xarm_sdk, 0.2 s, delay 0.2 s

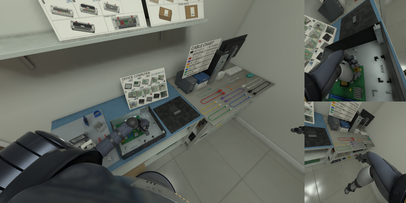R 409 -410 434, 0 0 -100, 100 0 0, 96, tips 15 -12 123, 21 106 124, 4 106 125, -13 107 122, -28 104 102. L 422 209 44, -12 3 -99, -96 27 12, 14, tips 15 -32 125, 24 -60 126, 6 -62 126, -10 -40 66, -21 -39 59. Base. Camera 122 28 788, 60 24 -76, 37 -93 0
right.set_servo_cartesian([409.4, -409.8, 433.8, -180.0, 0.0, 90.0])
right.set_gripper_position(850)
right.move_thumb(15.0, -12.0, 123.1)
right.move_index(21.1, 105.6, 124.2)
right.move_middle(4.0, 106.3, 125.3)
right.move_ring(-12.5, 106.7, 121.6)
right.move_little(-28.2, 104.4, 102.2)
left.set_servo_cartesian([421.5, 209.4, 43.7, 173.0, 0.1, -105.5])
left.set_gripper_position(128)
left.move_thumb(15.1, -31.5, 125.1)
left.move_index(24.0, -59.8, 125.6)
left.move_middle(5.9, -62.1, 125.7)
left.move_ring(-9.8, -40.0, 66.0)
left.move_little(-21.4, -38.9, 59.4)
base.move(0.0, 0.0, 0.0)

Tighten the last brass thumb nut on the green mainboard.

right.set_servo_cartesian([409.2, -410.2, 433.9, -180.0, 0.0, 90.0])
left.set_servo_cartesian([421.8, 209.0, 42.9, 172.7, 0.4, -154.9])
left.set_gripper_position(0)
left.move_thumb(15.4, -44.2, 120.5)
left.move_index(22.5, -54.7, 123.4)
left.move_middle(5.9, -57.9, 123.3)
left.move_ring(-9.9, -40.0, 63.9)
left.move_little(-21.3, -39.9, 58.4)
base.move(0.0, 0.1, 0.0)
